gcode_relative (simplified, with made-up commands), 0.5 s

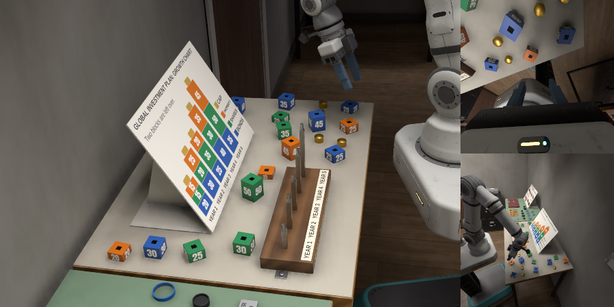R 235 -246 138, -33 28 -90, -63 -78 -1, 48. Base. Camera 594 1162 861, -2 -84 -54, -99 8 -8

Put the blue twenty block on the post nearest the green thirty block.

G91 G1 X-17.1 Y-76.3 Z-58.7 A2.6 B3.1 C-5.8 S47.6
